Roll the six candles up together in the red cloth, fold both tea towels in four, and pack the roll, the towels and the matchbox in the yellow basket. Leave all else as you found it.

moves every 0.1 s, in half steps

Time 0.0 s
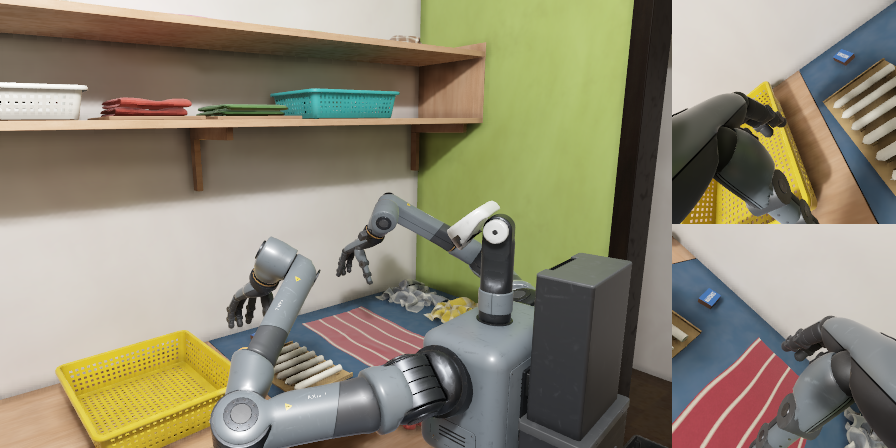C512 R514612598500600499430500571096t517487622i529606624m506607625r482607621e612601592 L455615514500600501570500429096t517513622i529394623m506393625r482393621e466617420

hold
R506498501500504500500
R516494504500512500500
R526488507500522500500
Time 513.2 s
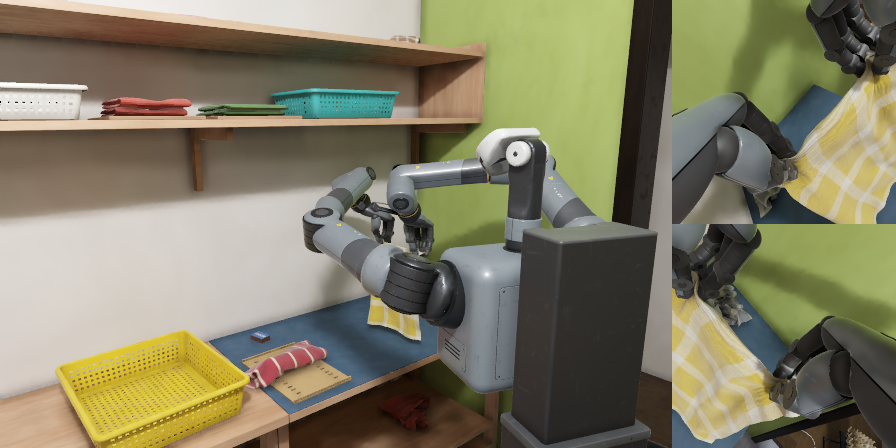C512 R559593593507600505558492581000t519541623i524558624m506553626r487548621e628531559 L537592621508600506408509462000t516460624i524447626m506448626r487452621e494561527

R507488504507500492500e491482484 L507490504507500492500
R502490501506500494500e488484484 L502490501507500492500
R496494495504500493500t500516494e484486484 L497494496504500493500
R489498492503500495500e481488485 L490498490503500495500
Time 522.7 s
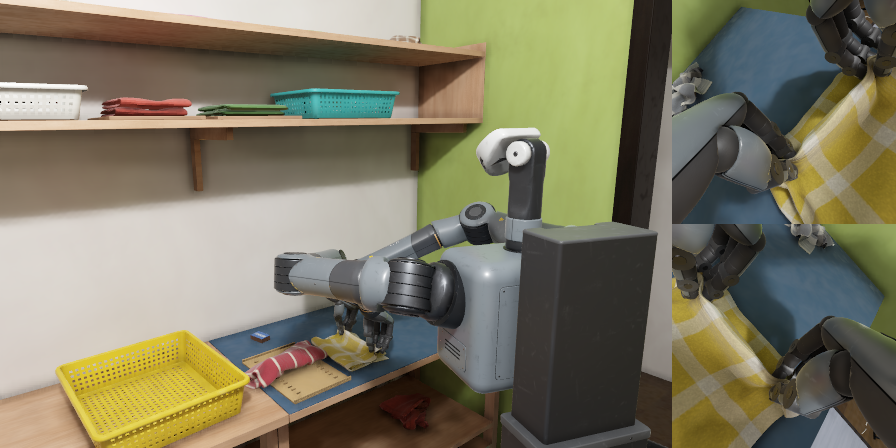C512 R526657571491599492558512581000t518541623i524558624m506553626r487548621e594564556 L505656600491599494408489462000t516460624i524447626m506448626r487452621e479583512

R506510506 L507510504
R505508503503500499500 L505508503501500498500
R505504503504500497500 L504506502502500496500
R502502501502500496500
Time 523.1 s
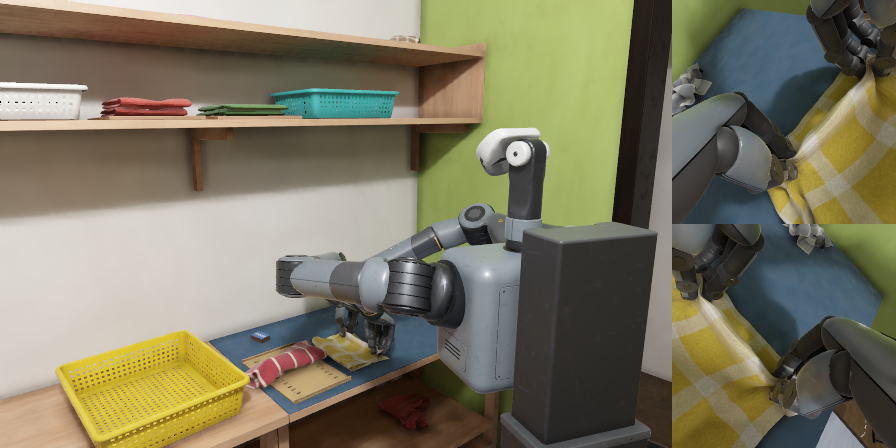C512 R528659572493600494558509581000t518541623i524558624m506553626r487548621e594565556 L507658602494600495408492462000t516460624i524447626m506448626r487452621e479585513

hold
hold
hold
R504500502t500513495i500495499m500494497r500503500 L504500502t502484494i499510496m500506496r500497500
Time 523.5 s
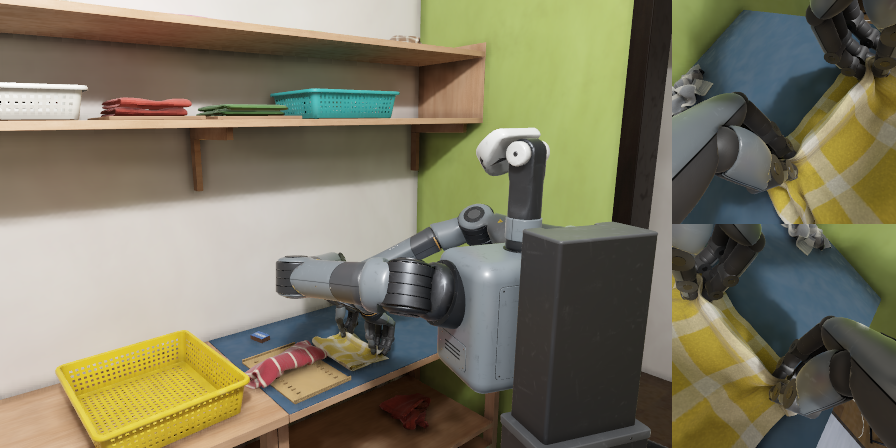C512 R528659572493600494558508581000t519541623i524558624m506553626r487548621e593566556 L507658602494600495408493462000t516460624i524447626m506448626r487452621e479585513

R504500505t499498499i501505501m500506499r499511501 L505500503t501500498i500496499m500493499r499489501
R504500505t498481500i501516501m500517500r498522502 L505500503t500517500i502482500m500482500r498478502
R504502505t498475500i502519500m500520499r498522500 L506500501t500524500i502479500m500480500r498478500
R504500505t499478500i501514500r499514499 L508500502t500522501i502481500m500487499
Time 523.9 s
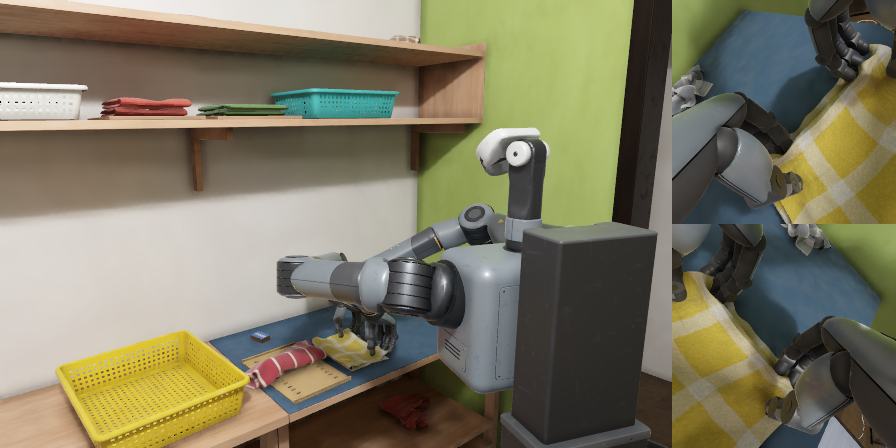C512 R529659573493600494558508581033t517522623i526574624m506570625r485571622e594565556 L508658602494600495408492462031t517478624i526429626m506431626r485430622e480585513

R503500506t500489500m500511499r499508498 L508500502t500511500m500489499r499491498
R503500506t500497500r499506499 L505500503r499494499
R504500505 L505500503
R504500505m500501500r500502500 L506500501
